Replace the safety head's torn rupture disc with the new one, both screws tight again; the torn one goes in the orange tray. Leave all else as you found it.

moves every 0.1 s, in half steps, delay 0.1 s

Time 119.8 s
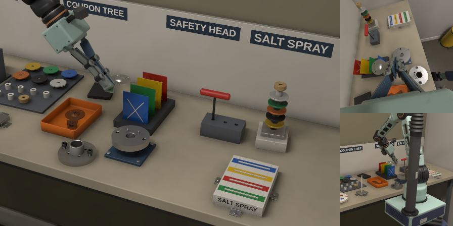C531 R466654525561577481470500405001e392549475

R527568406500508500500
R522564422500506500500
R515552441500506500500
R507536465e520506505
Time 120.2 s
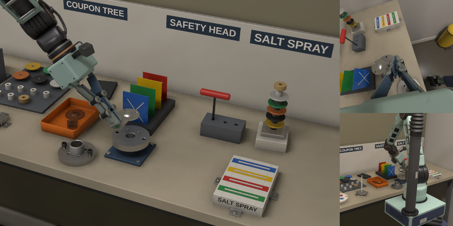C531 R471667508561576478465500406001e395549474

R503524483
R500516496
R500508500
hold
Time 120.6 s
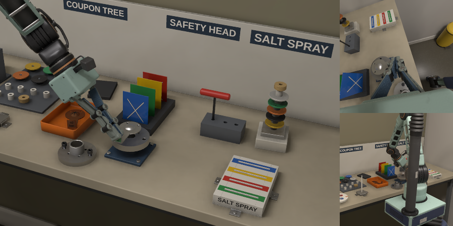C531 R471671506560576478465500406001e398550475

hold
R500500500
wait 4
R500502500
R500504500
R502508501
